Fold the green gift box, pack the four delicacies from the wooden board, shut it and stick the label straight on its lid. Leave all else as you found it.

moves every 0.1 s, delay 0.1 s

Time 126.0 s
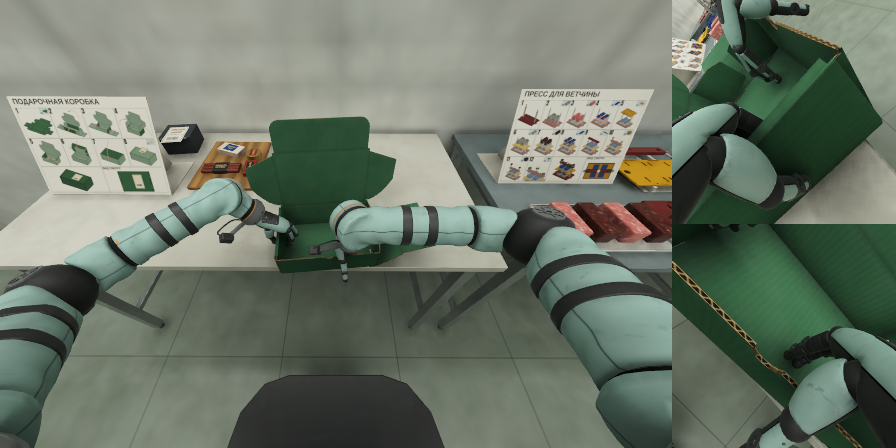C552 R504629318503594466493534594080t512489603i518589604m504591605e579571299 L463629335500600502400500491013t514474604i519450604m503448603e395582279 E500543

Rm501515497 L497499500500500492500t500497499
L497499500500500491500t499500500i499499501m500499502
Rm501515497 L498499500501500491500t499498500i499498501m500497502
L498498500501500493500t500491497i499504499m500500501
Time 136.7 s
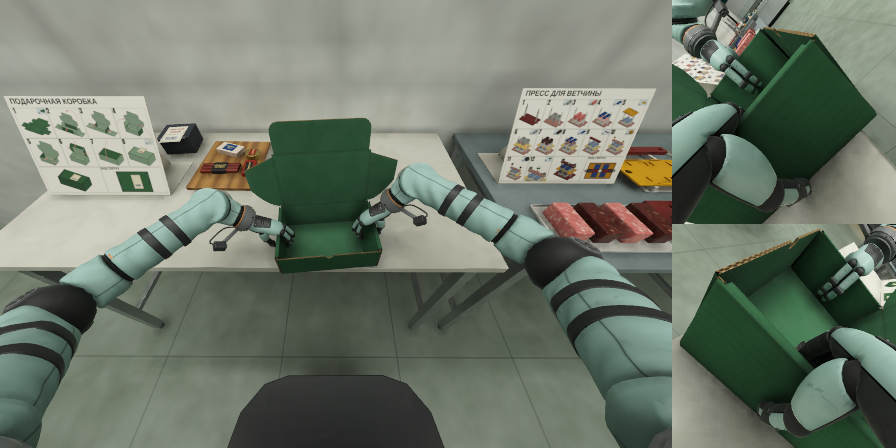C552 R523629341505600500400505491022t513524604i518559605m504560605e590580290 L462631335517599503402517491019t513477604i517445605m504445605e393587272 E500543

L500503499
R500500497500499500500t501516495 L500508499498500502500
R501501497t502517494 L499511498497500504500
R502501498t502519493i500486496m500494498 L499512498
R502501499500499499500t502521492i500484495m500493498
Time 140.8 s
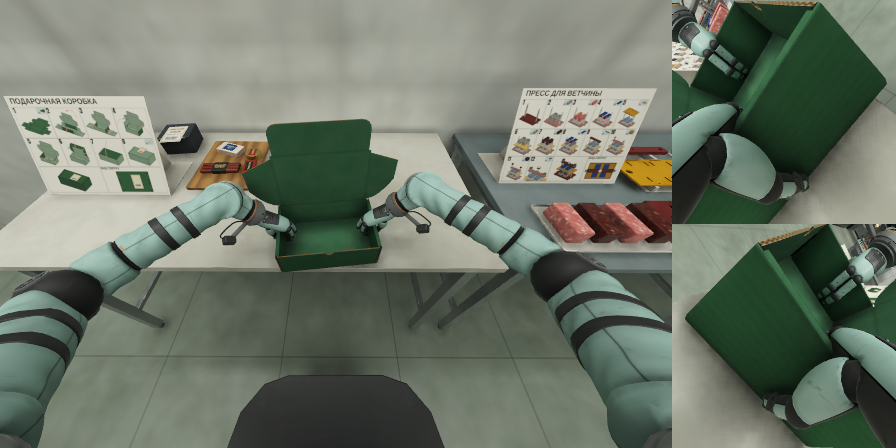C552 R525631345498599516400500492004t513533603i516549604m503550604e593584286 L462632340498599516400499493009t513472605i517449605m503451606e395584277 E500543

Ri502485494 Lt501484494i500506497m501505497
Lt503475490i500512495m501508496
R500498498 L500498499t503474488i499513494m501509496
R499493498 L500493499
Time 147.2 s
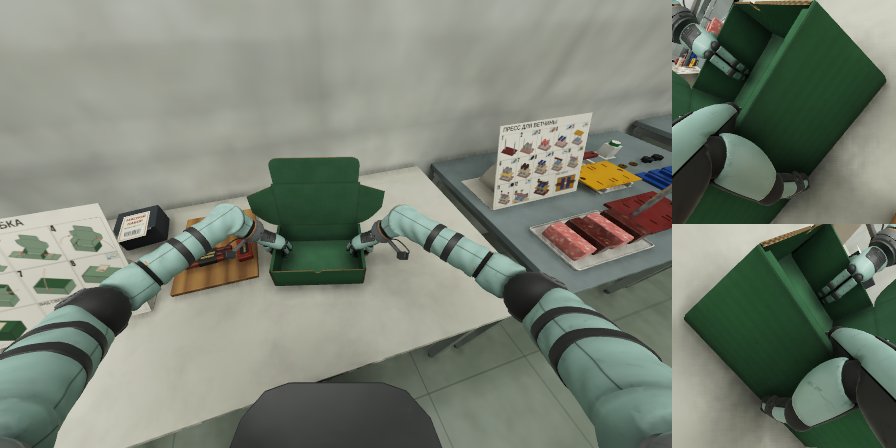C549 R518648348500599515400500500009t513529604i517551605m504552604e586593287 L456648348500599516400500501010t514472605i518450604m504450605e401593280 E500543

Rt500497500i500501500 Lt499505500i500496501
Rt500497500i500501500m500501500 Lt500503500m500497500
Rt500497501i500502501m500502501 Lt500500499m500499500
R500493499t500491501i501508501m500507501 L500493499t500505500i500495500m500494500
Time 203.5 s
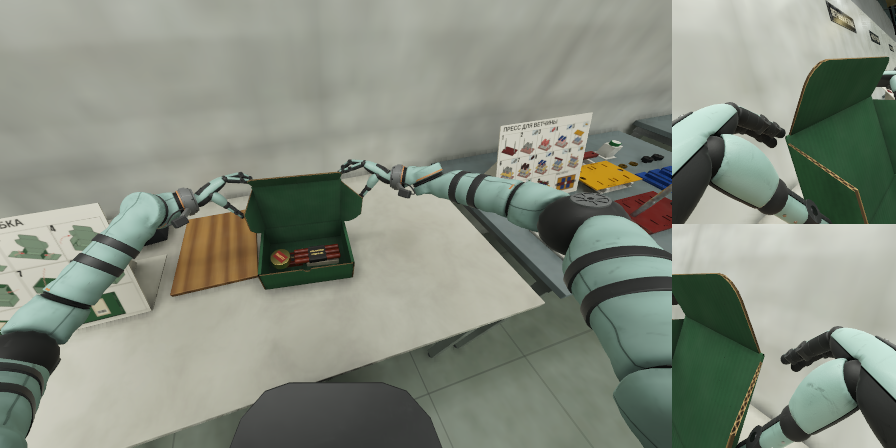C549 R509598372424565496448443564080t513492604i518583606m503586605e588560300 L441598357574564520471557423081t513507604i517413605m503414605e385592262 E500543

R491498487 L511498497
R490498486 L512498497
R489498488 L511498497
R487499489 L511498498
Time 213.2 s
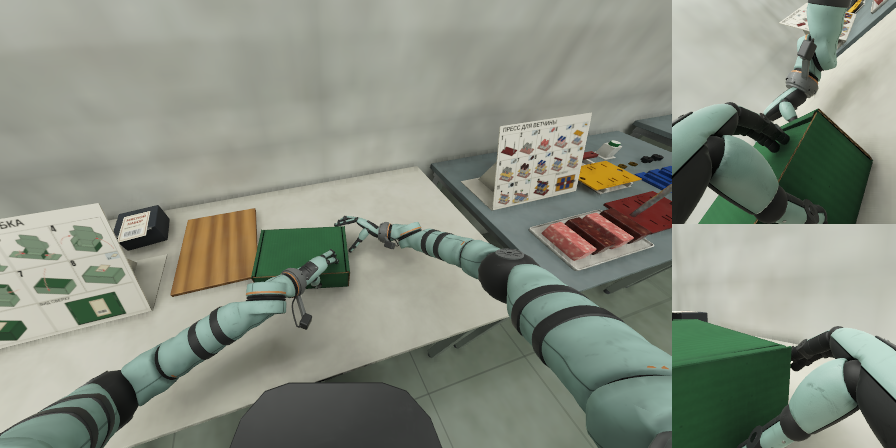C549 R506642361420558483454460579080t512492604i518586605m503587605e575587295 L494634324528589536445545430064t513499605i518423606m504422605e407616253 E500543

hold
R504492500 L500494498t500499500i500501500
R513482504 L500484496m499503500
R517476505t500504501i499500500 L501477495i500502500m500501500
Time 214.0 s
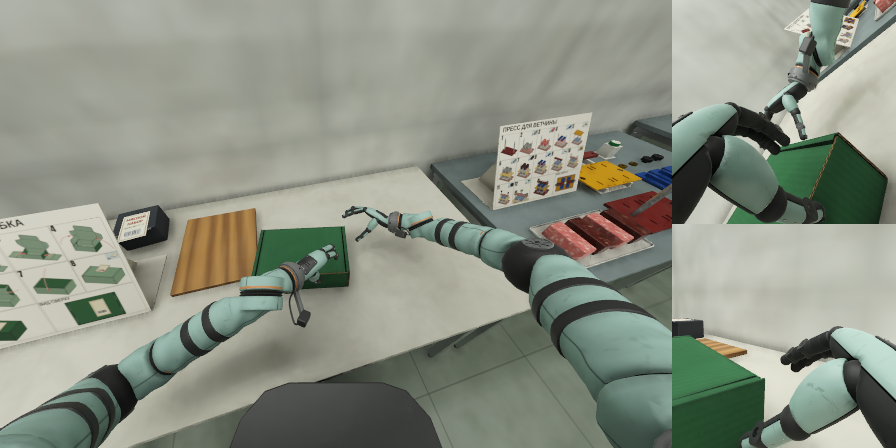C549 R513632363421558483454460579071t513500605i517582606m503585605e583580296 L494624322527589536445545430057t513496605i518427605m504425605e406614256 E500543

R502488498t500500499i500499500 L498482496500501500500t500498500m500502500
R502488498t500502500i500497500m500496500 L495485495500503500500t500496500i500505500m500505500
R501488498t500501499i500497499m500495500 L491488494500504499500t500496500m500505500
R502488498t500503500 L484494494500507499500t500496500i500504500m500505500
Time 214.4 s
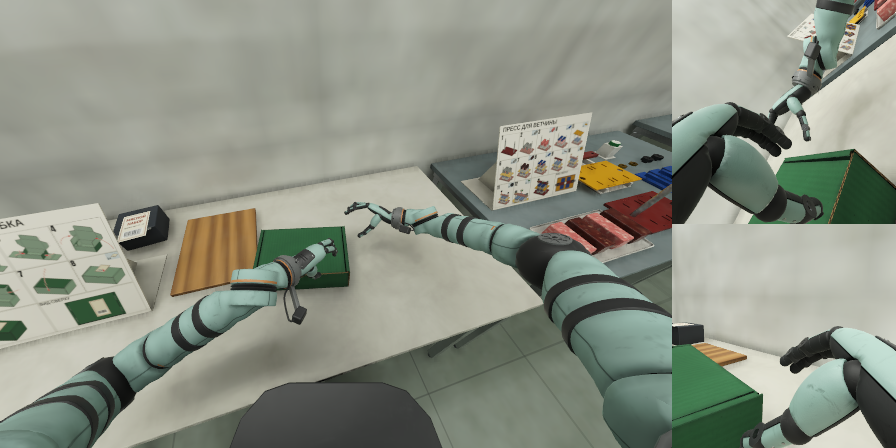C549 R514627363421558483454460579069t513500605i518580606m503583605e587577296 L493617321528589535444545431051t513493605i518431605m504428605e404612258 E500543

R502488497i500497500m500495500 L476502493501512499500t500496500m500505500
R502488497t500504500i500495500m500495500 L466507491501516499500t500496500i500504500m500505500
R502488497i500495500m500495500 L457508488500519499500t500496500m500505500
R503490497501500500500i500495500m500495500 L460505490500517499500t500496500i500504500m500505500
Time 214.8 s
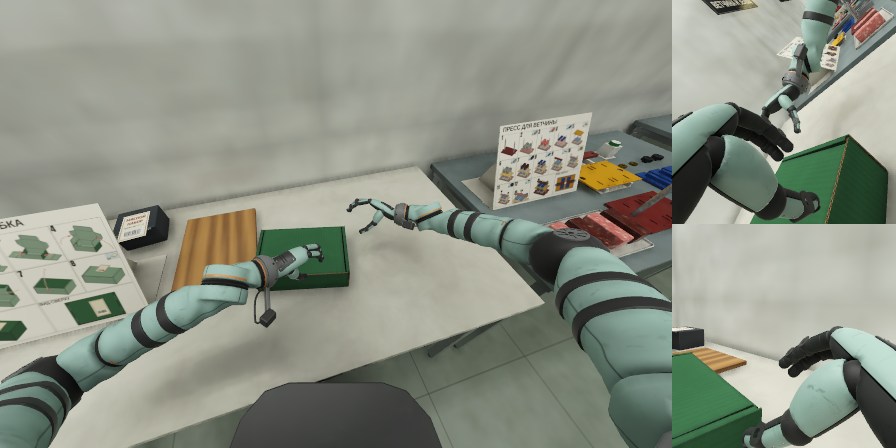C549 R515623362421558483454460579061t513503605i517576605m504577605e591574295 L483617318535589531434547441041t513488605i518435605m504434605e388600256 E500543

R502493497t500503500i500496500m500495500 L473499495500510499500t500496500
R502496497t500503500m500496500 L484497497500507500500t500499500i500500501m500501500
R503496498t500503500 L488497496500506500500t500495499i500503500m500502500
R503496498t500505500i500496500m500498500 L489497495500506500500t500498500i500501500m500501500
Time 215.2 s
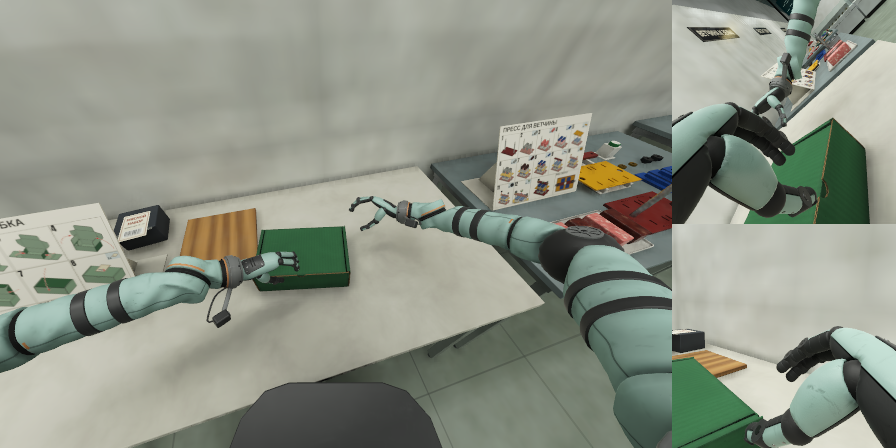C549 R516620361421559484454459579051t513506605i517570605m504571605e593572295 L471618315541588524424547455033t513484605i518439605m504439605e374577256 E500543

R501496497501499499500t500501500i500499500m500499500 L490497496500506499500t500497500i500502500
R501496497t500506500i500496500m500498500 L489497497500505499500t499500500i500499500m500499500
R502497498t500499500i500502500m500501500 L486496498500503500500
R502497497t500500499i500499500m500498500 L485496496500504501500t500499500i500501500m500501500
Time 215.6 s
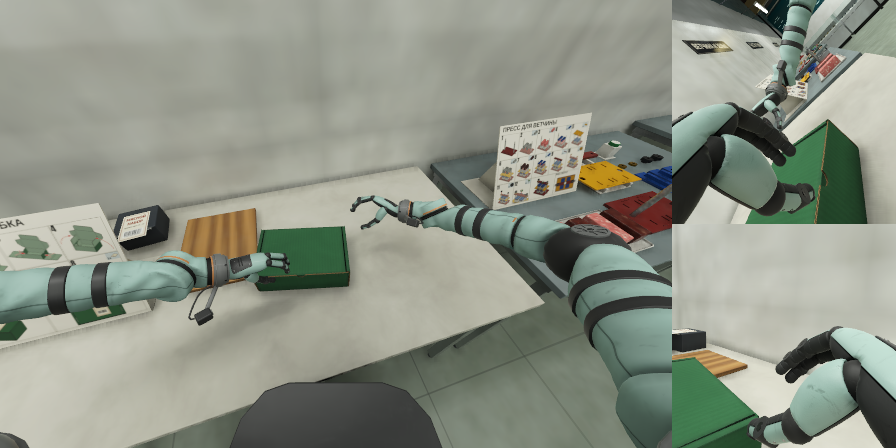C549 R517619361421559483453459578046t513510605i517568605m504569606e594571295 L465618313544587521422549462029t513482604i518440605m504440605e373555264 E500543

R505494493502499500500t500501500i500498500 L476494493500510500500t500497500i500503500
R509491489504498499500t500508499i500494499m500496499 L462491490500516499500t500499500i500501500m500501500
R517491479507495497500t500501500i501500500m500499500 L453489487500520500500t500498500i500501500m500501500e501471492
R528492466512491494500t500509499i500495499m500496499 L448490486500522500500t500495499i500504499m500502499e495488485
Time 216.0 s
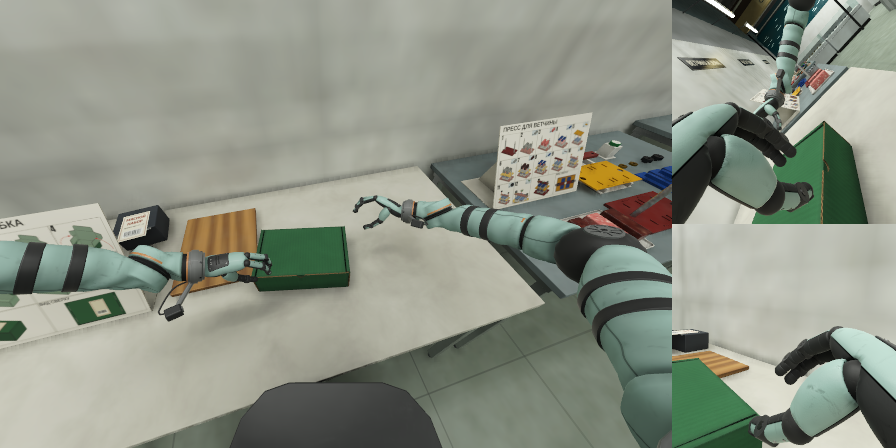C549 R519617358422560484451457576041t513513604i517565605m504567605e598569293 L454615311548586517418550473027t513480604i518441605m504440605e375537266 E500543

R535492456516488492500t500501500i500499500m500498500 L458493488499517500500t500499500i500501500m500501500e494499487
R538493452517487492500t500505500i500497500 L479497493498509501500t500496500i500503500m500502500e498501496
R539493451517487492500t501511498i500493499m500496499 Lt500502501i500499501m500500501e501502503
R539495451517487492500t500499500i500501500m500499500 Li500499500
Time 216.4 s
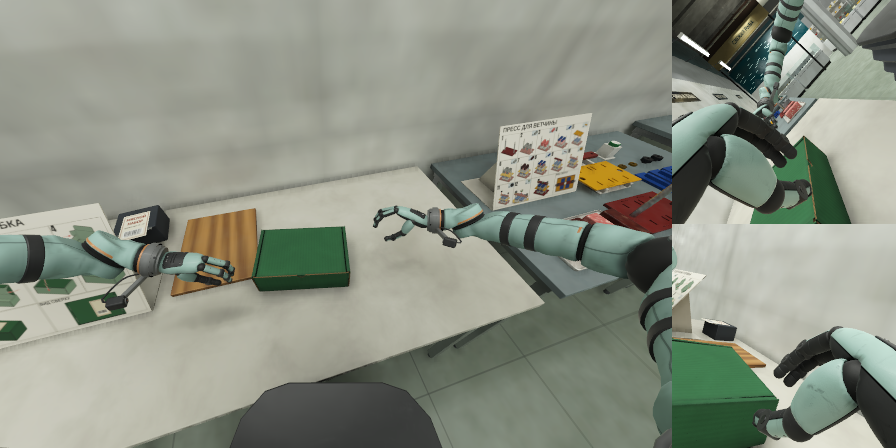C549 R533614342431572488436449557033t513517604i518562605m504564605e614562282 L437612307550586505414551492022t513477604i518443605m504442605e373534260 E500543

R539494451517486492500t500505499i500497500m500497500 Lt500502500
R539494451517486492500t499496501i500501501m500499501
R538494451517486492500t500500501i500497501m500496501
R538495450517486491500t500501500i500499500m500499500
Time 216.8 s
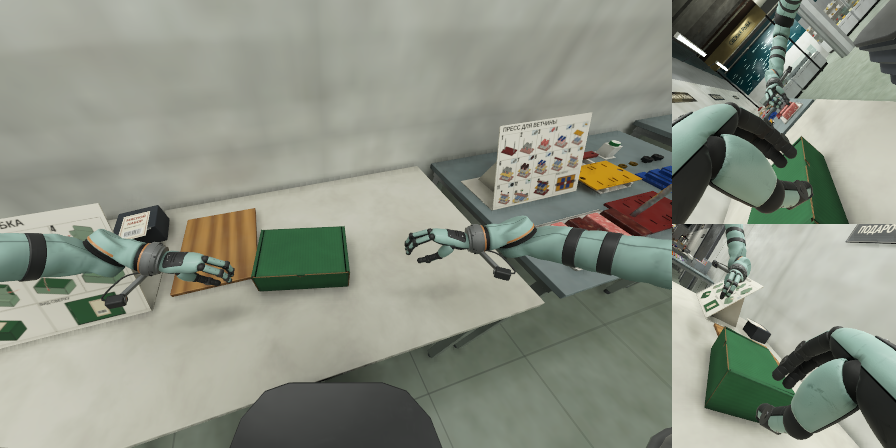C549 R548613324441581495423446533026t513522603i518560605m504562605e626553265 L437612307550587504414550493024t513479605i518443605m504442606e373534260 E500543

R530496461513489493500t501512498i500493499m500496499
R514497481t500502500i500497500m500498500
R503499496501498499500t501508498i500493498m500496499
Rt499494501i500503500m500500501
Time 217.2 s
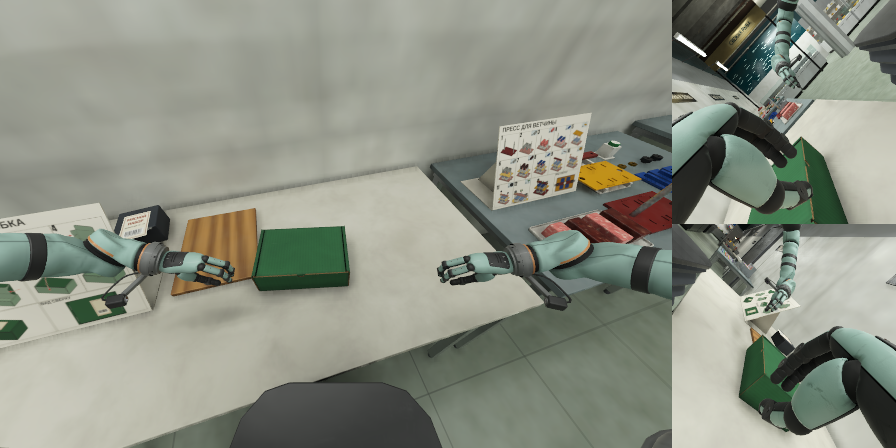C548 R562612307450587505414450508016t513527603i518555605m504558605e631545253 L437612307550587504414550493024t513479604i518442605m504442606e373534261 E500543

Rm500501500
R500498498i500505501
hold
B499506503
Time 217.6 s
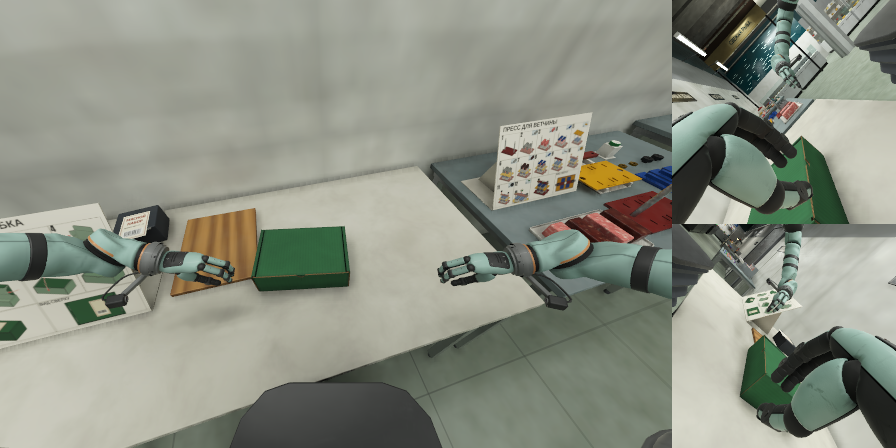C549 R562612306451587504413450508022t512522604i518557605m504558605e631544252 L437612307550587504414550493024t513479604i518442605m504442606e373534260 E500543

B497517509
B495529514
B493540519
B491549524
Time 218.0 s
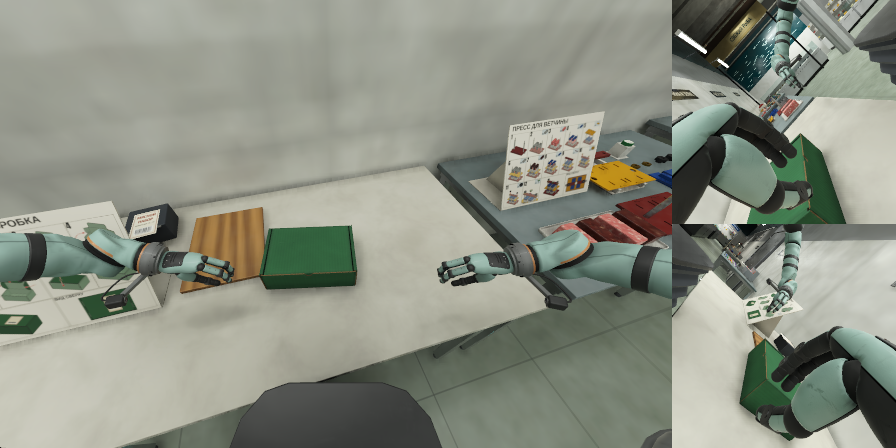C549 R561612306450586504414450508024t512521604i518558605m504558605e628544252 L436612307549587504413549493024t513479604i518442605m504442606e370534260 E500543

B489556528
B488560530
B487562531
B487563532
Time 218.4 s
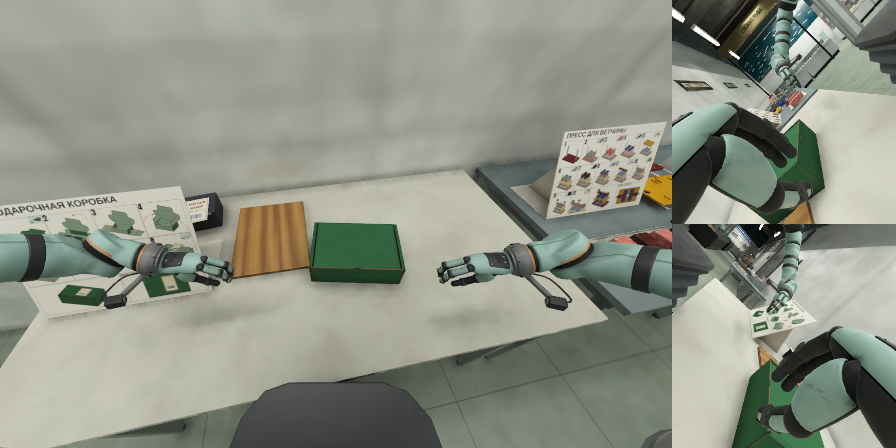C549 R562612306451587504413451507024t512521604i518558605m504558605e632544252 L437612307550587504414550493024t513479604i518442605m504442606e373534260 E500543

B488560530
B489555528
B491548524
B493539519
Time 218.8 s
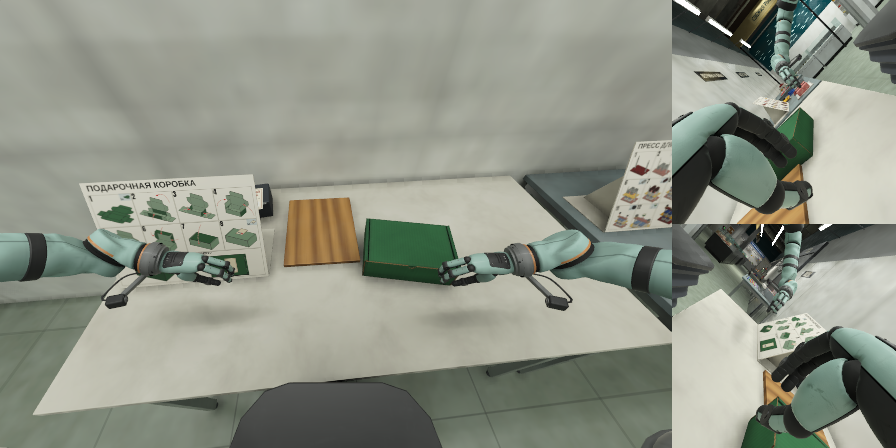C549 R563611306451587504413451508024t512521604i518558605m504558605e633544252 L437612307550586504414550493024t513479604i518442605m504442606e374534261 E500543

B495529514
B497517509
B499508504
B500509505
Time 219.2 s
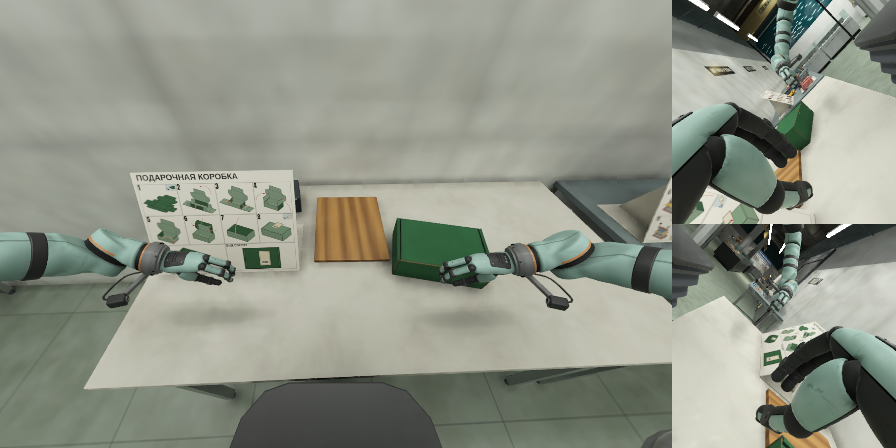C548 R563611307451587504413451508024t512521604i518558605m504558605e634545252 L438612307550586504414550493024t513479604i518442605m504442606e375534261 E500543

B501518510
B503531516
B503542521
B503552526
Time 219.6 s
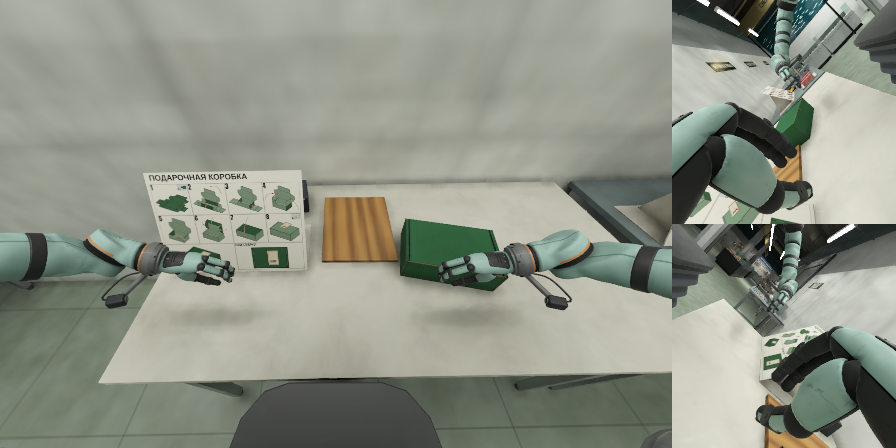C548 R561612307450586504414450508024t512521604i518558605m504558605e627544253 L435611307549587504413549493024t513479604i518442605m504442606e369534261 E500543

B504558530
B504562532
B504564533
B504563533
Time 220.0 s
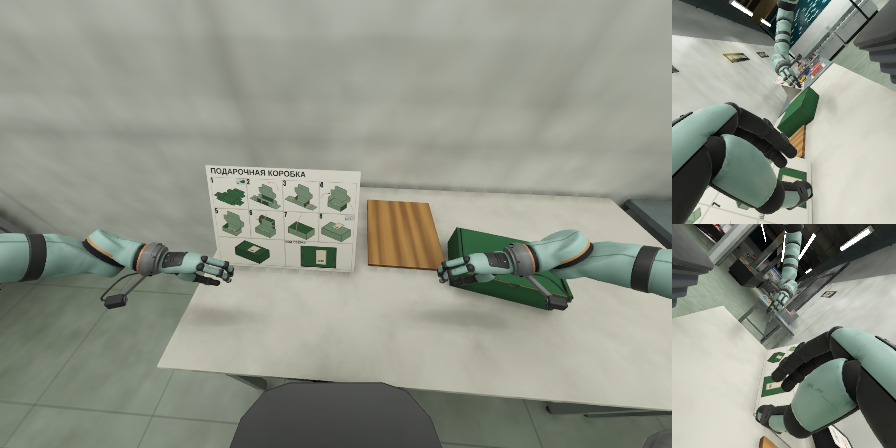C549 R562612306451587504413451507024t512521604i518558605m504558605e632544252 L437612307550587504414550493024t513479604i518442605m504442606e373534260 E500543

B503559531
B503554528
B503546524
B503536519
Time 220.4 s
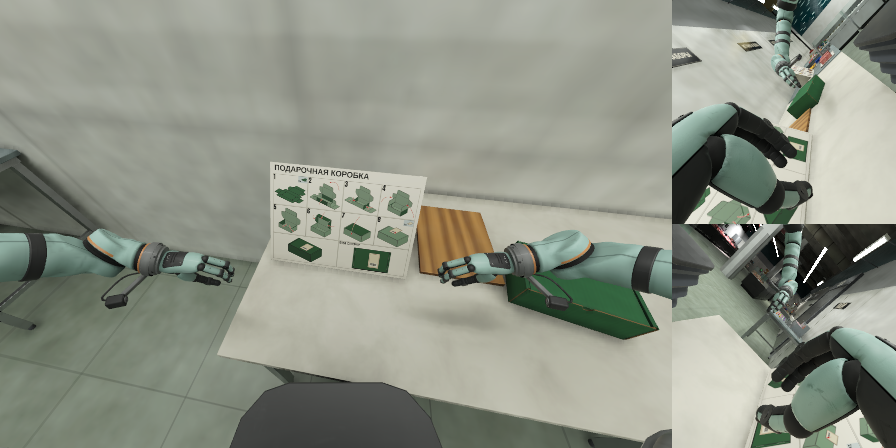C549 R563611306451587504413451508024t512521604i518558605m504558605e633544252 L437612307550586504414550493024t513479604i518442605m504442606e374534260 E500543

B502525513
B501513506
hold
hold
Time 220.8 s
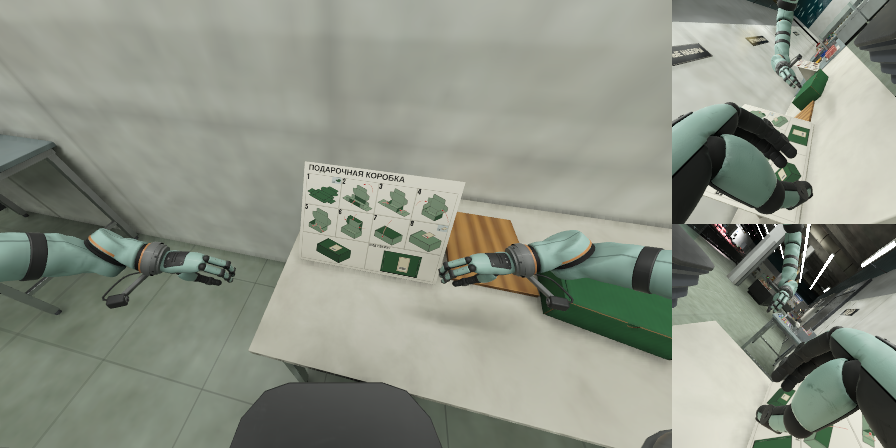C549 R563611306451587504413451508024t512521604i518558605m504558605e634544252 L438612307550586504414550493024t513479604i518442605m504442606e375534261 E500543

hold
hold
hold
hold
